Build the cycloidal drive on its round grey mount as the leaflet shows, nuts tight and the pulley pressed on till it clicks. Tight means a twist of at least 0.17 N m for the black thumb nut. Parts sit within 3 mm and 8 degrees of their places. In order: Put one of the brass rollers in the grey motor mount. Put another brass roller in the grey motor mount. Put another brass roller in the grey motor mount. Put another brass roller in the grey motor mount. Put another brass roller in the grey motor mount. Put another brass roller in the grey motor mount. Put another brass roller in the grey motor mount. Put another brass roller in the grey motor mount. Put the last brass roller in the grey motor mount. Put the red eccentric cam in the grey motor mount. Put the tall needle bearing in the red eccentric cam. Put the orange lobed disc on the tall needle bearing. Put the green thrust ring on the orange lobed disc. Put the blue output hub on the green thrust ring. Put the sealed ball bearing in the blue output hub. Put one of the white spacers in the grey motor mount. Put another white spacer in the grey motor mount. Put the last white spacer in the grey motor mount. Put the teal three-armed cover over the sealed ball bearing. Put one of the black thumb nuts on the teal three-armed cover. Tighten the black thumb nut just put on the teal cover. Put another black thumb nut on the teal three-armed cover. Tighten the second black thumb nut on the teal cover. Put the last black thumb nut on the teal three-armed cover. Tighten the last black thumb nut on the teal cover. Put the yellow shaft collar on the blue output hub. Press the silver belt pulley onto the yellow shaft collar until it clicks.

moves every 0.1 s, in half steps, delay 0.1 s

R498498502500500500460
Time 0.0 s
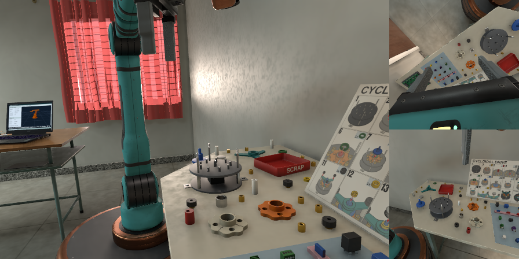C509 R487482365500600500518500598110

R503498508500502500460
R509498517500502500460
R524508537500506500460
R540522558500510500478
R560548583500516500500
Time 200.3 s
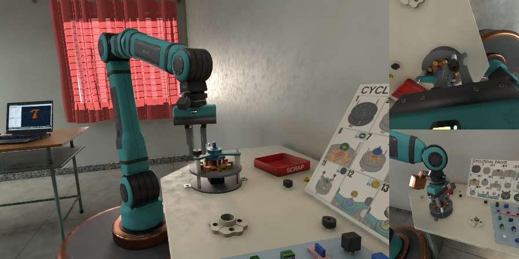C509 R500541413500600501400500508024

hold
R498498500500508498500
R498498500500544498500
R498498500500588500500
R498498500500622500500
R498498500498634500500
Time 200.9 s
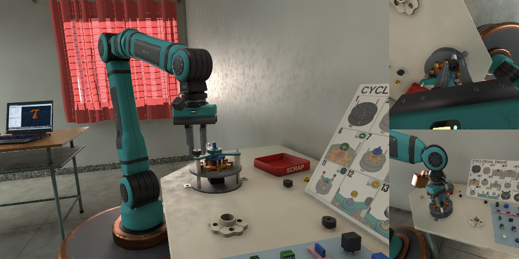C509 R500541413500600501407500537023

R498498500498636500500
R498498500498638500500
R498498500500638500500
R498498500498638500500
R498498500498638500500
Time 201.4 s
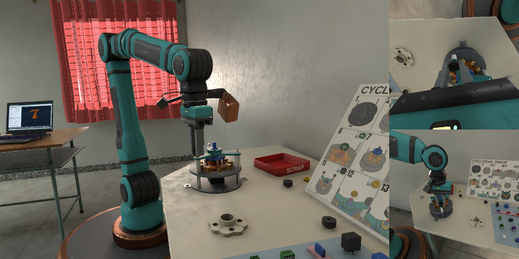C509 R500541413500600501481499598023

R498498502498638500500
R498498502498638500500
R496498503498636500500
R496498503498638500500
R496498503498638500500
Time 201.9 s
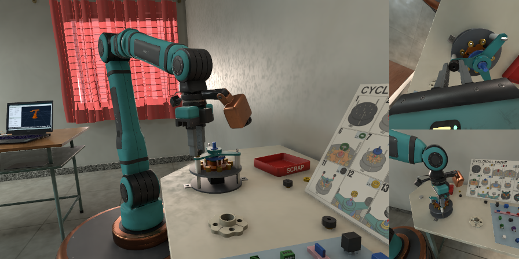C509 R500541413500600500573500568023

R498498502500638500500
R498498502500638500500
R499498504500638500500
R499498504500638500500
R499498504500636500500
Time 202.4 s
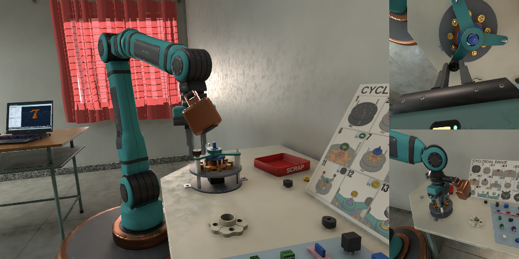C509 R500541412500600500597500474023

R499498504500636500500
R499498504500638500500
R501498504500638500500
R500498502500638500500
R500498502500638500500
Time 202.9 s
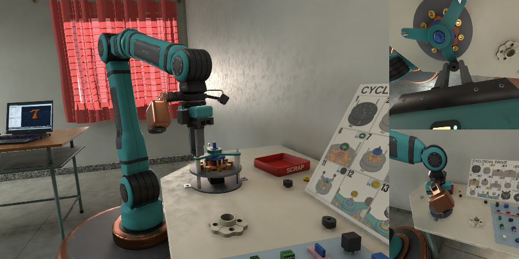C509 R500541413500600500530500405023

R500498502500638500500
R500498502500630500500
R500498502500592500500
R500498502500550500500
hold
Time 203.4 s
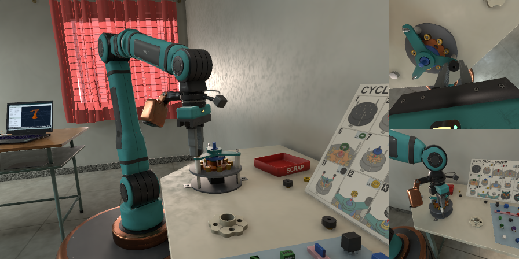C509 R500541413500600500446500416023

hold
hold
hold
R498498500500500500500
hold
hold
hold
R498498500500500500500
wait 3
R498498500500500500510
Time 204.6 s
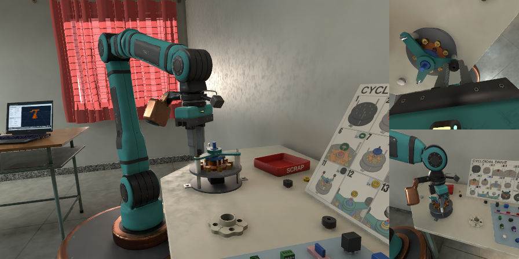C509 R500541413500600500442500418023

R498498500500500500508
hold
hold
R498498502500490500500
R500498502500456500500
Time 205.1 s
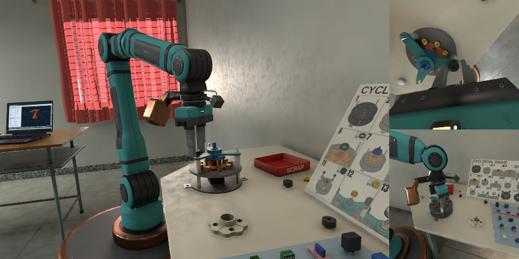C509 R500541413500600500443500418031

R500498502500418500500
R500498502500388500500
R500498500500372500500
R498498500500366500500
R498498500500364500500
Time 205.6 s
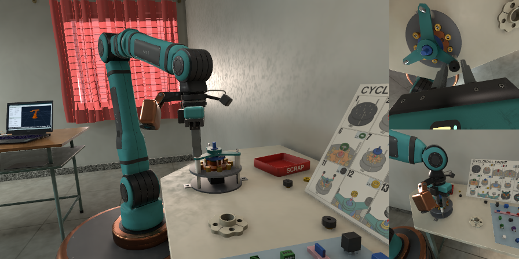C509 R500541413499600500514500401031

R498498502500362500500
R498498502500362498500
R498498502500362498500
R498498500500362498500
R498498500500362500500
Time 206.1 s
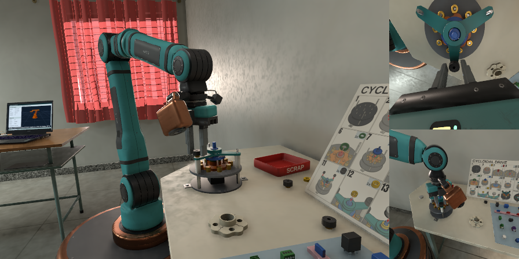C509 R500541413500600500591500459031

R498498500500362500500
R498498500500362500500
R498496502500364498500
R498496502500364498500
R498498502500362498500
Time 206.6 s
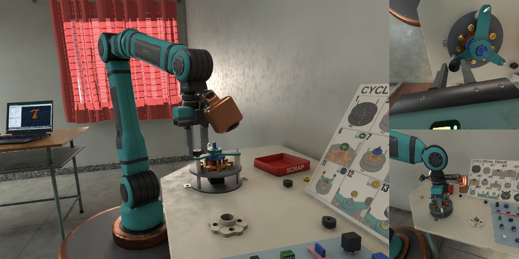C509 R500541413500600500583500555031

R498498500500362500500
R498498500500362500500
R498498500500362500500
R498498500502362500500
R498498500502362500500
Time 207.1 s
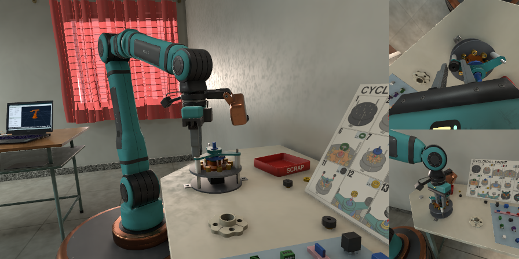C509 R500541413500600499498501600031

R498498500502364500500
R500498502500364500500
R498498502500362500500
R498498502500362500500
R498498500500364500500
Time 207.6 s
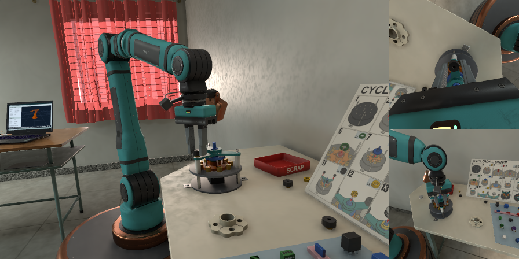C509 R500541413500600500414500552031

R498498500500398500500
R500498500500442500500
hold
hold
hold
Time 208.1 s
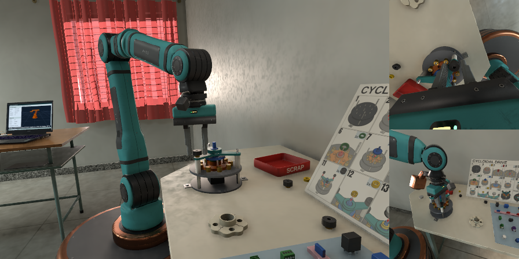C509 R500541413501600500400501509031

R498498500500500500468
hold
hold
hold
R498498502500518500500
R498498502500558500500
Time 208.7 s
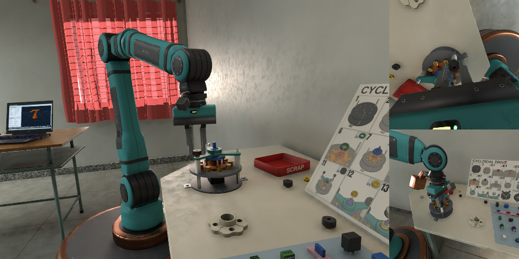C509 R500541413500600500400500509023

R498498502500600500500
R498498502500626500500
R498498502500636500500
R498498502500638500500
R498498502500638500500
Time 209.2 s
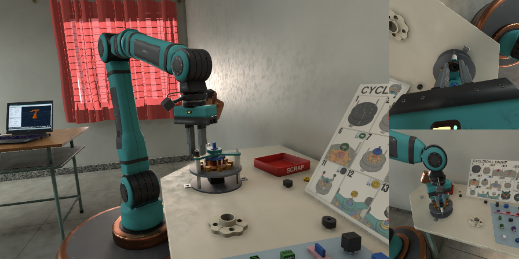C509 R500541413500600500434500575023

R498498502500638500500
R498498502500638500500
R498498502500638500500
R498498502500636500500
R498498502500636500500
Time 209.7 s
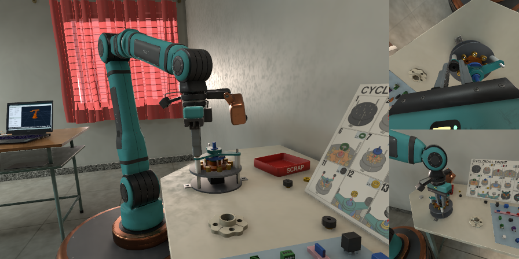C509 R500541413500600500528500596023

R498498502500638500500
R498498502500638500500
R498498502500638498500
R498498502500638498500
R498498502500638500500
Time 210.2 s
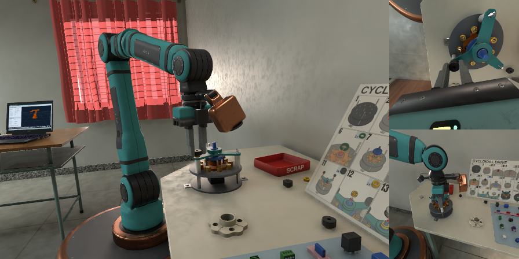C509 R500541413500600500596500528023

R498498502500638500500
R498498502500638500500
R498498502500638500500
R498498502500636500500
R498498502500636500500
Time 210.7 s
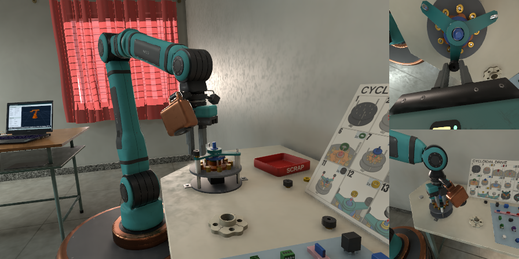C509 R500541413500600500575500434023

R498498502500638500500
R498498502500638500500
R498498502500638500500
R498498502500636500500
R498498502500620500500
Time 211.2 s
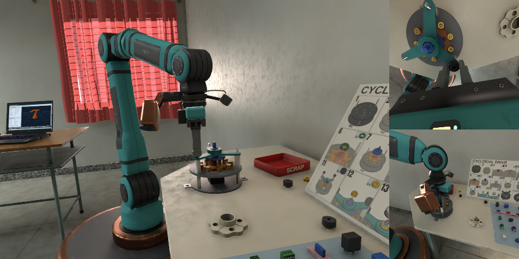C509 R500541413500600500485500401023

R498498502500580500500
hold
hold
hold
hold
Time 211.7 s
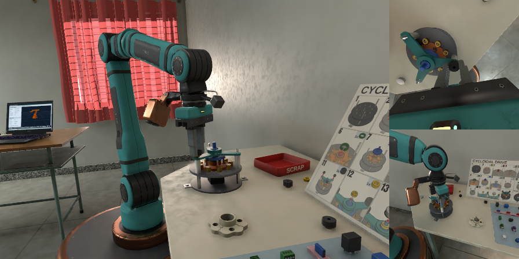C509 R500541413500600500443500418023

R498498502500500500510
R498498502500500500508
hold
hold
R500498500500484500500
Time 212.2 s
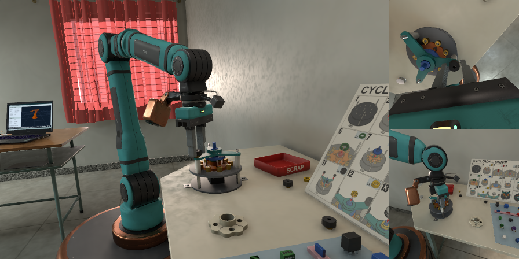C509 R500541413500600501443500418031

R500498500500444500500
R498498500500402500500
R498498500500376500500
R498498500498368500500
R498498502498366500500
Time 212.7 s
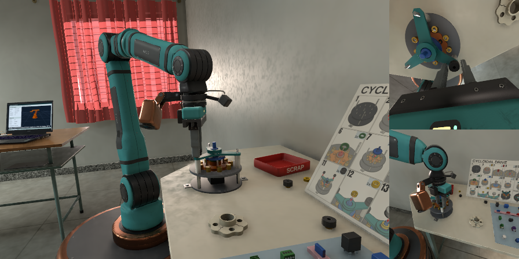C509 R500541413500600501503501400031

R498498502500366498500
R498498502500364500500
R498498500500366500500
R498498500498366500500
R498498500500366498500
